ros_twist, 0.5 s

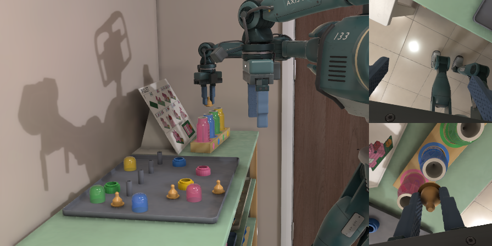R 418 -662 195, 0 1 -100, -85 -53 -1, 25. L 366 273 293, 0 0 -100, 0 -100 0, 110. Base. Camera 522 1250 468, 0 -98 -19, -100 1 -3

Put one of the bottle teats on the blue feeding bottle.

right_twist: {linear: {x: -0.003, y: -0.042, z: 0.006}, angular: {x: 0.01, y: -0.01, z: -0.03}}
right_gripper: {position: 0.022}
left_twist: {linear: {x: 0.000, y: 0.000, z: 0.000}, angular: {x: 0.00, y: 0.00, z: 0.00}}
left_gripper: {position: 0.110}
cmd_vel: {linear: {x: 0.000, y: 0.000}, angular: {z: 0.000}}
